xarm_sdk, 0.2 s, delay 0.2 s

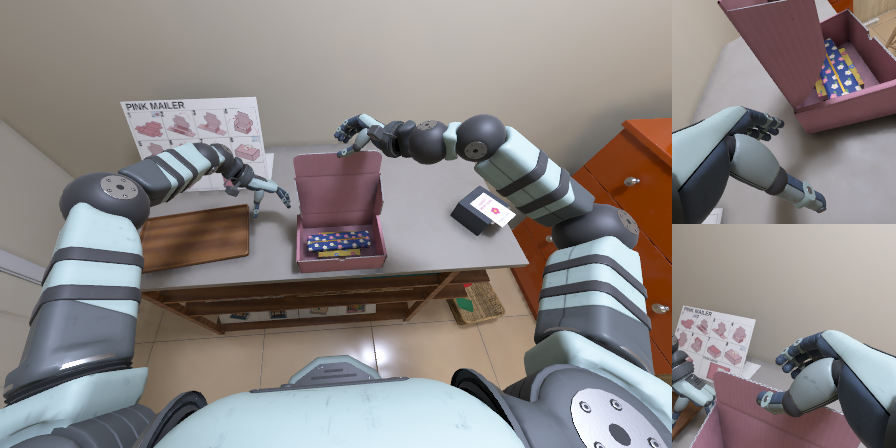R 578 -48 1138, 13 75 -65, 98 -1 19, 37, tips 13 15 105, 18 64 105, 4 64 105, -11 64 102. L 583 152 910, -34 -2 -94, -42 90 14, 81, tips 12 11 103, 18 -89 104, 3 -89 105, -10 -90 102. Base. Head -4 56. Camera 127 -5 1496, 56 -4 -83, -7 -100 0
right.set_servo_cartesian([577.9, -47.8, 1138.1, 163.5, -47.3, 101.9])
right.set_gripper_position(385)
right.move_thumb(12.6, 14.7, 104.7)
right.move_index(17.5, 64.0, 105.4)
right.move_middle(3.5, 63.6, 105.2)
right.move_ring(-10.5, 64.3, 102.1)
left.set_servo_cartesian([583.4, 151.8, 909.8, 171.8, -18.2, -152.5])
left.set_gripper_position(850)
left.move_thumb(12.5, 10.6, 103.1)
left.move_index(17.6, -89.3, 104.2)
left.move_middle(3.4, -89.4, 105.4)
left.move_ring(-10.3, -89.9, 102.1)
base.move(0.0, 0.0, 0.0)
head.move(-4.0, 55.9)

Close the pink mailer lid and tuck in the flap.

right.set_servo_cartesian([578.0, -48.4, 1138.1, 163.5, -47.4, 101.8])
right.set_gripper_position(381)
right.move_thumb(12.8, 14.6, 104.7)
right.move_index(17.5, 64.2, 105.4)
right.move_middle(3.5, 63.8, 105.2)
right.move_ring(-10.6, 64.1, 102.1)
left.set_servo_cartesian([582.9, 84.2, 887.2, 169.7, -20.0, -151.1])
left.set_gripper_position(848)
left.move_thumb(12.5, 10.8, 103.6)
left.move_index(17.5, -89.0, 104.4)
left.move_middle(3.5, -89.6, 105.4)
left.move_ring(-10.3, -90.1, 102.0)
base.move(0.0, -0.1, 0.0)
